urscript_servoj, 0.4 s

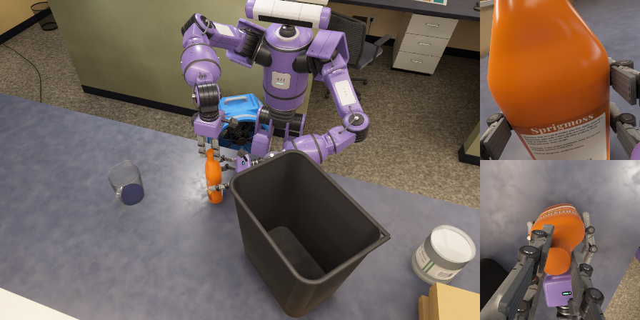R joints 128 45 -119 66 134 -80 121, 630 -113 253, 0 -1 -100, -100 -3 0, 28. L joints 77 47 -79 89 -9 8 -93, 638 -119 111, 38 -89 -26, -92 -39 0, 97. Torso joints 545. Camera 1402 260 1124, -64 -22 -73, -32 95 0
servoj([2.2389, 0.7839, -2.0797, 1.1499, 2.3302, -1.3971, 2.1071]) # right
rq_move(200) # right
servoj([1.3459, 0.8194, -1.3830, 1.5490, -0.1493, 0.1395, -1.6295]) # left
rq_move(62) # left
set_torso([0.545])

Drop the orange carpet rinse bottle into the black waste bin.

servoj([2.2387, 0.7896, -2.0826, 1.1538, 2.3355, -1.3843, 2.1371]) # right
rq_move(135) # right
servoj([1.3438, 0.8217, -1.3838, 1.5734, -0.1435, 0.0837, -1.6238]) # left
rq_move(81) # left
